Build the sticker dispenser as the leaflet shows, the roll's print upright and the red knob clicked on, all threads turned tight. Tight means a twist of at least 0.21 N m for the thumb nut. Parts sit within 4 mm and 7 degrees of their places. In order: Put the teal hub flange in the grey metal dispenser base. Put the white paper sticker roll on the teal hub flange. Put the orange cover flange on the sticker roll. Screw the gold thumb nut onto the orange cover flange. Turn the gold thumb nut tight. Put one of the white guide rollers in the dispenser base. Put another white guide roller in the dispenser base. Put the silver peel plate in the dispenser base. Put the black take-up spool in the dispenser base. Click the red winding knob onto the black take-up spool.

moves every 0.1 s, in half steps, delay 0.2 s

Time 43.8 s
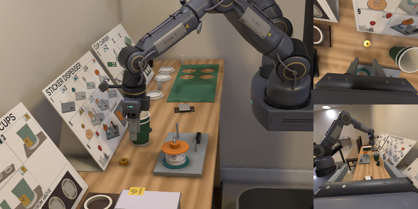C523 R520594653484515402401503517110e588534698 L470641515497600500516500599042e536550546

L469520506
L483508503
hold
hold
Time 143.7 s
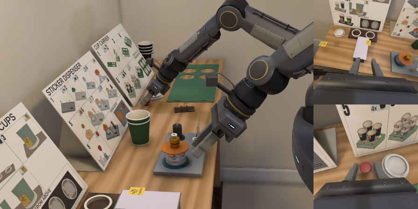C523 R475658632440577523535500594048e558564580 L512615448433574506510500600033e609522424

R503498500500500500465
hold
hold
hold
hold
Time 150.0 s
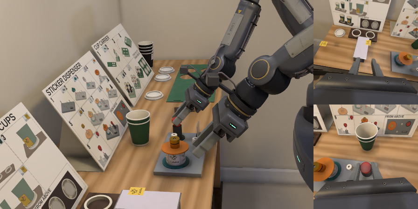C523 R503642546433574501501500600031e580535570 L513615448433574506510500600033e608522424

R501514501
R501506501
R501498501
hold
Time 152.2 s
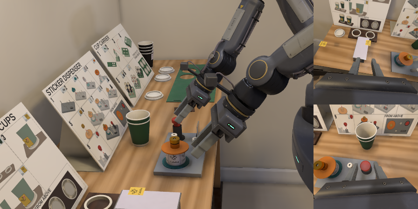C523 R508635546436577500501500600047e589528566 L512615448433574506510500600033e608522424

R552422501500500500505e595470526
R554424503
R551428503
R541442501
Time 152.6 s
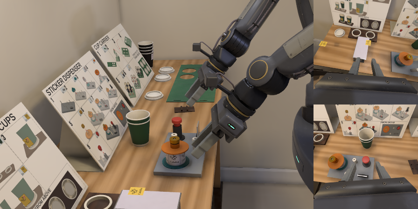C523 R519619546436576500501500600059e610521569 L512615448433574506510500600033e608522424

R530462501
R514482500
hold
hold
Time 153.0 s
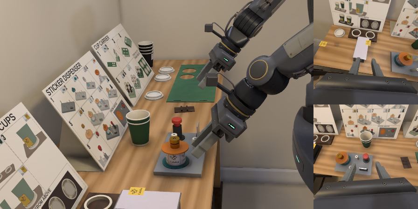C523 R526610546436577500501500600059e621520575 L512615448433574506510500600033e608522424

R501498501
hold
hold
hold
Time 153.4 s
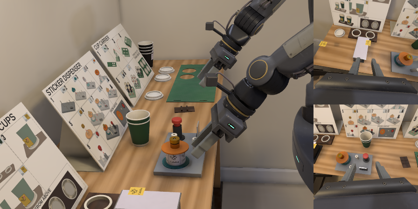C523 R526610546436577500501500600059e621520575 L512615448433574506510500600033e608522424

hold
hold
hold
hold
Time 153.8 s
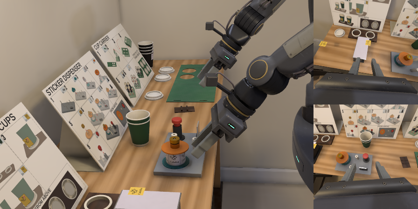C523 R526610546436577500501500600059e621520575 L512615448433574506510500600033e608522424

hold
hold
hold
hold
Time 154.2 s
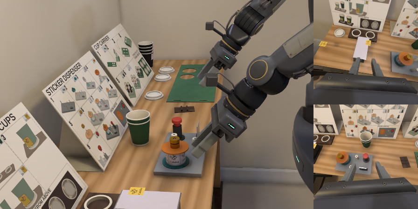C523 R526610546436577500501500600059e621520575 L512615448433574506510500600033e608522424

done
